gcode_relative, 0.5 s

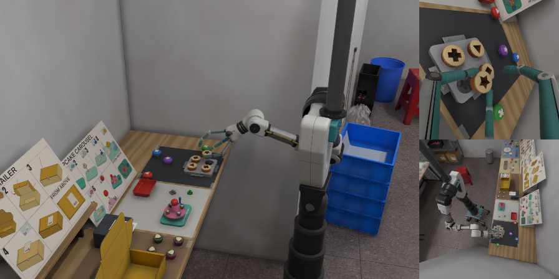R 579 -329 874, 75 26 -61, 57 -72 39, 53, tips 0 -30 199, 33 20 199, -26 16 200. Base. Camera -193 1438 2015, 34 -80 -49, -92 -39 0

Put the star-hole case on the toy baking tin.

G91 G1 X-6.4 Y1.3 Z-10.5 A0.4 B-0.2 C0.5 S38.3
